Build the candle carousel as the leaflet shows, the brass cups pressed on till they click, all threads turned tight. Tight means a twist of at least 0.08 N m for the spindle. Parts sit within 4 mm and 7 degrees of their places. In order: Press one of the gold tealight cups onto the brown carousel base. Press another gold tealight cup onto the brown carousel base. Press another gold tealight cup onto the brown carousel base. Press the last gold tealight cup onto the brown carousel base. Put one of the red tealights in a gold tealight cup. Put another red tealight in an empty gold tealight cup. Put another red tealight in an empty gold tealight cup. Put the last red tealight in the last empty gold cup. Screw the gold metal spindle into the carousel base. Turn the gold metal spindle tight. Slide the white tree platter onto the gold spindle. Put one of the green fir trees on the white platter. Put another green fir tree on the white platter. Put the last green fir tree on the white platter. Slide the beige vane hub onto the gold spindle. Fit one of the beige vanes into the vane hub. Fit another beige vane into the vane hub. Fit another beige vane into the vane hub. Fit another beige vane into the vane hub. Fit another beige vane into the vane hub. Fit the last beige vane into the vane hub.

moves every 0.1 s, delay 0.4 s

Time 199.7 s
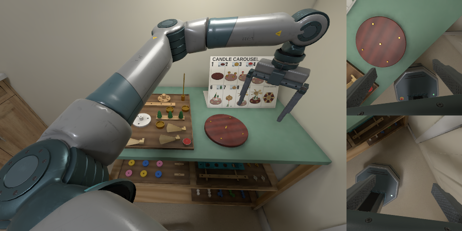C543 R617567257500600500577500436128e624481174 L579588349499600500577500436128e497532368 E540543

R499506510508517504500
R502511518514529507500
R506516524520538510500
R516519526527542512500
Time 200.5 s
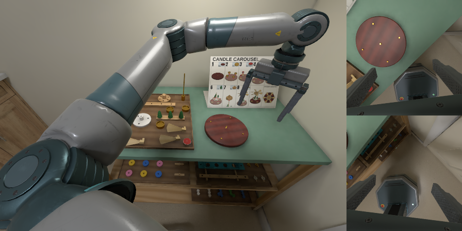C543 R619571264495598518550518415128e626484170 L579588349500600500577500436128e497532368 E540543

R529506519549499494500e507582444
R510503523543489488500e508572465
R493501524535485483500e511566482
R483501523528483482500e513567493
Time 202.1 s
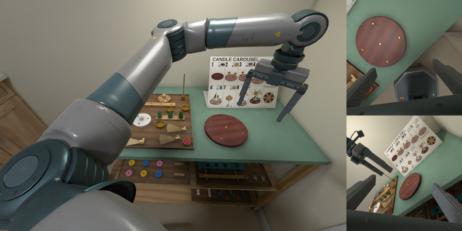C543 R615585290474519595556583498128e643531151 L579588350500600500577500436128e497532369 E540543

R426505518495474496500
R426503518492474493500e487463589
R428501516491474492500e480464585
R440499512492478491500e477466568
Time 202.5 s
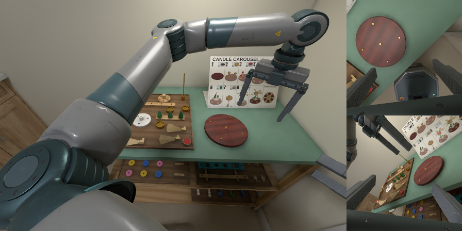C543 R591589297450519584555582514128e649523176 L579588349500600500577500436128e496532368 E540543

R456497506493482491500e477470550
R468496502494486490500e481476532
R474496500494488490500e488486521
R475497500494489490500e495497515
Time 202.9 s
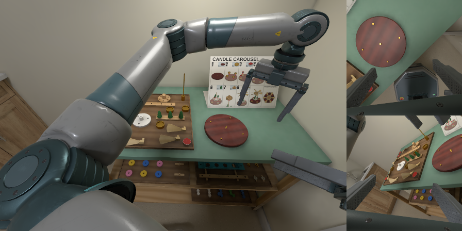C543 R567590303429530564555580524128e646512204 L579588349500600500577500436128e497532368 E540543

R477496500495490490500e499503511
R482495499495491490500e499503508
R490496499497494492500e499501505
R496497499e500501502
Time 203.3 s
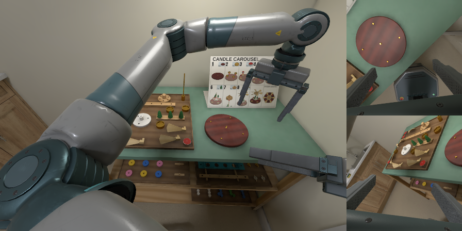C543 R556589304424543548560575528128e640503217 L579587349500600500577500436128e497532368 E540543

hold
hold
hold
hold
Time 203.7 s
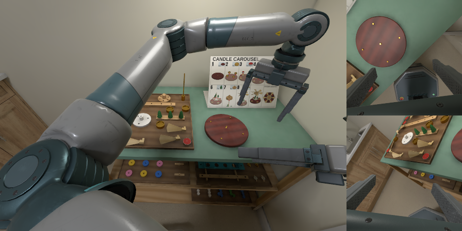C543 R551588304425553539565570530128e640503219 L579588349500600500577500436128e497532368 E540543

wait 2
R500499500
R502498500500501500500
R506497502500503499500
R511495503500505499500
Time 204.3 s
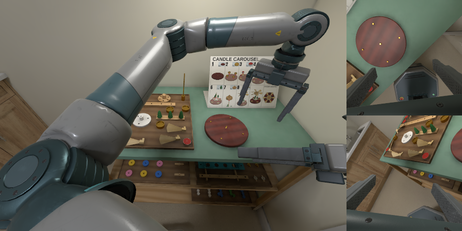C543 R551588304425553539565570530128e640503219 L579587349500600500577500436128e497532368 E540543

R516493504501507499500
R522492504501508499500
R527490504501510499500
R531488505501512498500
R535485505502514498500e496487473
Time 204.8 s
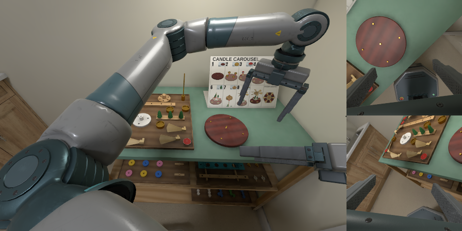C543 R553587304426554540566569529128e639502217 L579588349500600500577500436128e497532368 E540543

R539483505502515498500
R543481504502516499500
R547479503502518499500
R551477500503519500500
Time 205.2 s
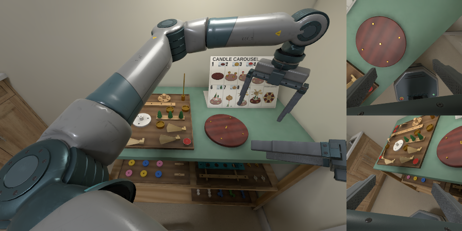C543 R561584306431554549570568522128e640500210 L579588349500600500577500436128e497532368 E540543

R554474498504520500500
R557473495504521501500
R558471492504522502500
R559471488505523503500e491499451
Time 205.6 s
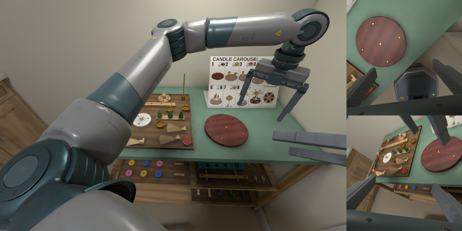C543 R576578308442554562573567510128e638496199 L579587349500600500577500436128e497532368 E540543

R559471484505524504500e491503450
R559472481505524505500e491507449
R557473478505524507500e492512449
R556474475506523508500e492517450
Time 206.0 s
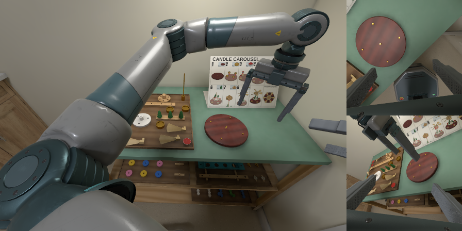C543 R595570307458550576573568496128e637495182 L579587349500600500577500436128e497532368 E540543

R553477473507523509500
R550480471507522511500
R545484470506521512500
R541487470506519514500
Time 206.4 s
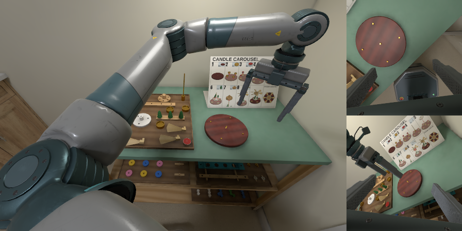C543 R615561301478543587566573481128e633496164 L579588349500600500577500436128e497532368 E540543

R536492471506518514500e496537463
R531496473506517516500e499544466
R526500476506515516500
R520503480506512517500
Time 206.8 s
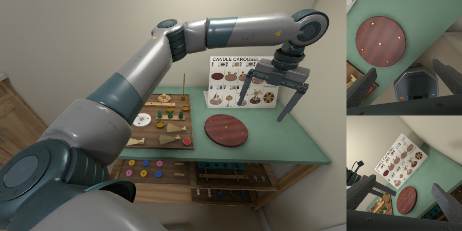C543 R633554292496534594550582472128e631504147 L579588350500600500577500436128e497532369 E540543

R515507484505510517500e504547481
R509509488505508518500
R503511493504507518500e507548490
R497512497504505518500e508546496
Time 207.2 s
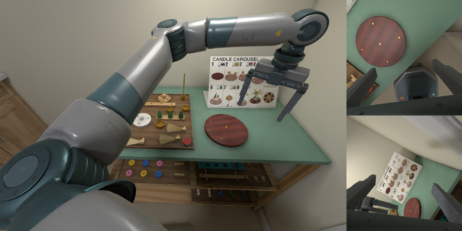C543 R645552282510528595528591470128e629517135 L579587350500600500577500436128e497532369 E540543

R492513502503503518500e510546500
R487513506502500517500e512545505
R483512509502499516500e513542510
R479511512501497515500
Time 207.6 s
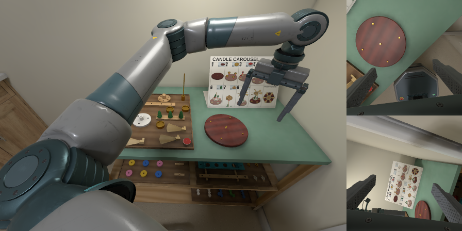C543 R649554278514525596508596474128e630532129 L579587350500600500577500436128e496532369 E540543

R476511514501496514500
R473509516500495513500e515535519
R471507516500494512500e514531521
R470505517499493511500e514528521
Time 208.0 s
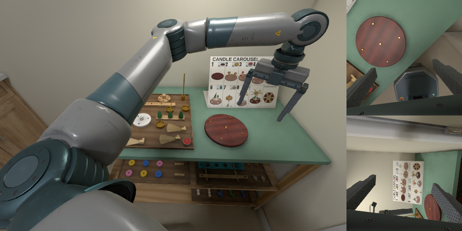C543 R646560279511525596485596477128e633546130 L579588350500600500577500436128e496532369 E540543

R469505516499493510500e513523523
R469504516498493509500e513519524
R470503515498493508500e512516523
R471501513498493507500e511514523
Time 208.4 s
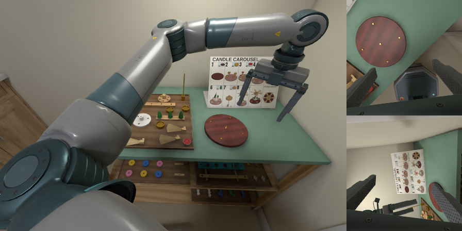C543 R638563284502525597471593476128e637557135 L579588350500600500577500436128e496532369 E540543

R472501512498493506500e511512520
R474501510498493505500e509510520
R477500509498494504500e508508519
R479499507498495503500e507506516
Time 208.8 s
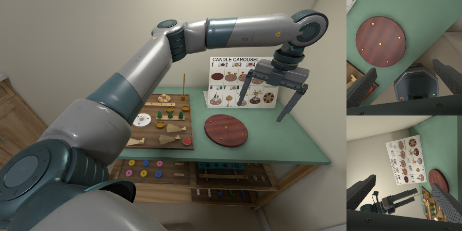C543 R629566290491527596463589472128e641563142 L579588350500600500577500436128e496532369 E540543

R482500505499496502500e505505514
R485500504499496502500e505505511
R489499503e504502508
R493499502
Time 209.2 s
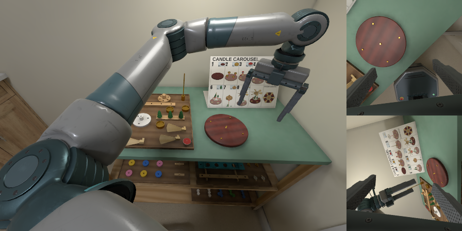C543 R621566293482528594460585467128e644566148 L579588350500600500577500436128e496532369 E540543

hold
hold
hold
R490504503501497503500 L491503507500499500460
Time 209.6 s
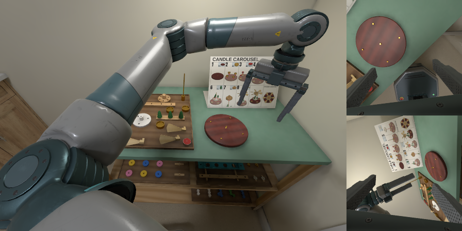C543 R616566295478529593459584464128e645567151 L579588350500600500577500436128e497532369 E540543

R479510506503494507500 L483507515500497500460
R464518512506489513500 L471512527500495500460
R452522517508485517500 L463514536500493500460
R446523522509483518500 L456514542500492500460
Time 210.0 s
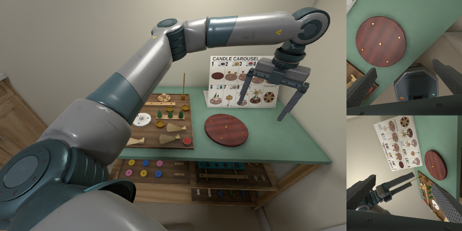C543 R615565295477529593459584464128e646566152 L579587350500600500577500436128e497532368 E540543

R443522526509482516500 L453512545500492500469
R442517529508480512500 L452509546500491500500e451506512
R440513530506477508500 L451505547500489500500
R439506530504472501500 L451503547500488500500
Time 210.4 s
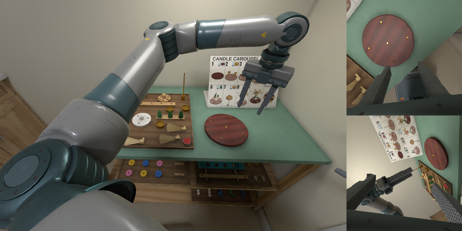C543 R606570299464521591453580463128e646573156 L571590357500600500580500440048e488534372 E540543

R437502529502469495500 L451502547500488500500
R437498526498465487500 L451504547500489500500
R439496521494463480500 L452507547501489500500
R448494513490464473500 L453513545501489500500
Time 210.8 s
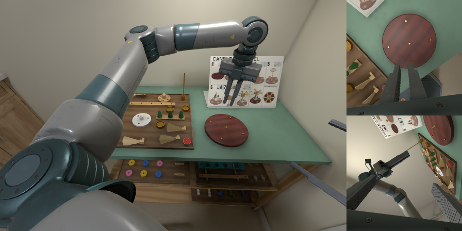C543 R587578308442505581449576459128e645595173 L556594372500600500586500448017e472537376 E540543

R460492505487468467500e503435601 L455519542501489500500
R477490494485475461500e503417584 L458526539500489500500
R492488484485482456500e501403568 L460532537500489500500
R510485473486489452500e501395546 L464539534500490500500
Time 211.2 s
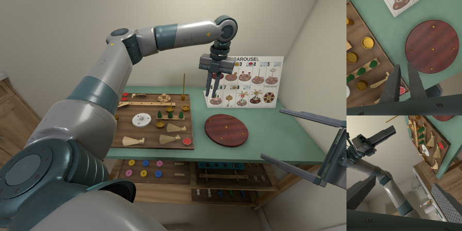C543 R567578317416513553477579444128e643603205 L540596388500600500592500460017e456540378 E540543

R524483465488495451500e499395528 L467544531501491501500e487513500
R534482462491501455500 L472545526501491500500e486518499
R537483463494504461500 L477542521501492500500
R532486469496505471500 L483534515501494500500
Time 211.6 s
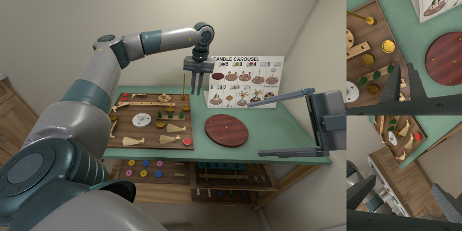C543 R556576316418554520528568432128e645578235 L526604401500600499596499473017e444545377 E540543

R523489477497504479500 L489525510501496500500
R514494486498502488500 L494514506
R507497492499501494500
hold
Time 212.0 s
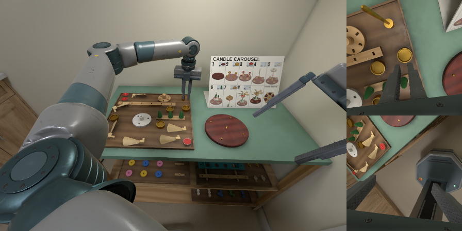C543 R566570305457590509558536427128e645546241 L516619411500600499599500483017e438551376 E540543

hold
L500499498
hold
hold
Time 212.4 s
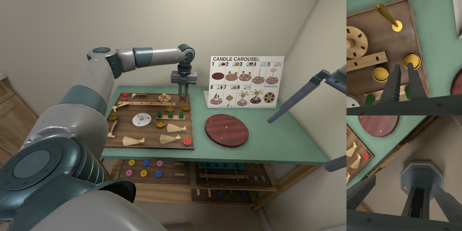C543 R572567300474596508560523424128e644536240 L513626414500600500599500486017e437554376 E540543

hold
R500499498 L502498497
R501499497
hold
L501498498
hold
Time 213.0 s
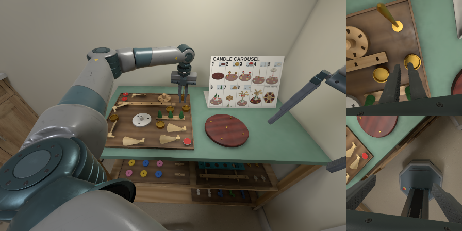C543 R572567299475596508560522423128e644536240 L513626414500600500599500486017e436554376 E540543

hold
L500500499
L500506498500499500500
L500514498
L500522498
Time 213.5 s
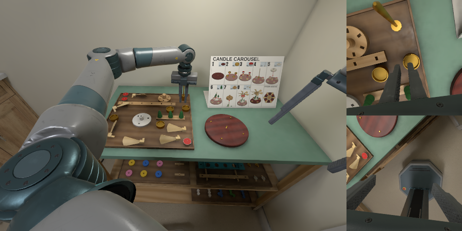C543 R572567299475596508560522423128e644536239 L513626414500600500599500486017e437554376 E540543

L499526498
L499524498
L499520498
L500511498
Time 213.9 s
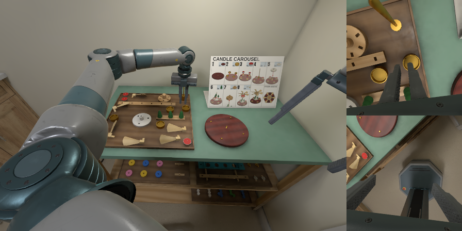C543 R572567299475596508560522423128e644536239 L513629414500600500599500487017e437555376 E540543

hold
hold
L500499499
L500499499500500500483
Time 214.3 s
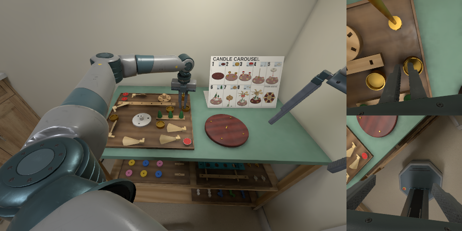C543 R572567299475596508560522423128e644536239 L513636414500600500599500487017e437558376 E540543

hold
hold
hold
L501493498
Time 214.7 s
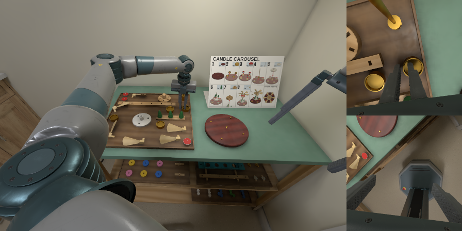C543 R572567299475596508560522424128e644536239 L513638414500600500599500487016e437559376 E540543

L502484498
L512474495
L527468489
L543468483
L554474479
